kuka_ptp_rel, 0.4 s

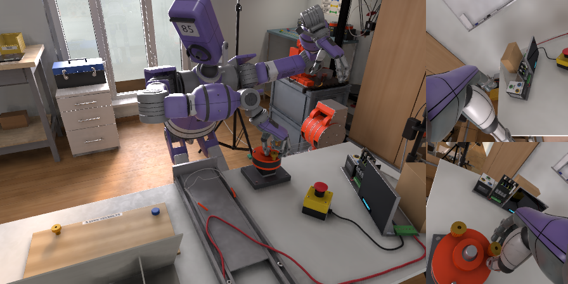R joints 137 24 -93 107 80 -58 35, 493 79 133, 0 -2 -100, 59 80 -1, 30, tips 15 24 125, 24 69 126, 6 68 125, -10 40 64. L joints 153 82 -63 119 89 -115 51, 380 372 335, 0 0 -100, -94 -34 0, 96, tips 15 12 123, 21 -106 124, 4 -106 125, -13 -107 122. Torso joints 295. Base. Camera 1212 -469 688, -79 35 -50, 41 91 -1

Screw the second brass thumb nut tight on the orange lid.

R: PTP_REL {A1 -12.14, A2 -4.92, A3 14.61, A4 -17.83, A5 23.19, A6 -13.98, A7 -59.26}
R: GRIP(29.2)
R: SET_middle({middle_x 1.0, middle_y 0.4, middle_z 0.0})
R: SET_ring({ring_x 0.0, ring_y -0.1, ring_z 1.2})
